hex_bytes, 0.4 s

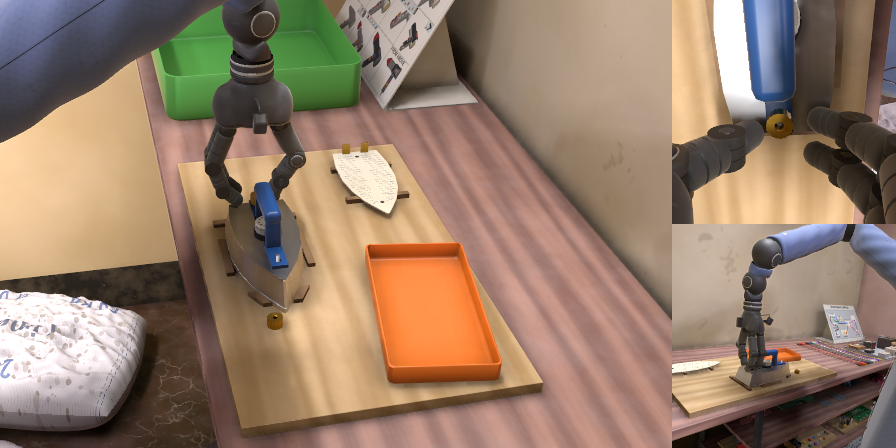R -96 739 1264, 0 100 0, -99 0 -14, 33, tips 0 -28 176, 15 28 178, -15 27 178. Base. Camera 830, 2 53 85, 100 -3 0

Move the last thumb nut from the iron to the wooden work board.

80E7E28027FE7E6834C728007F0801800800800800800800800800800
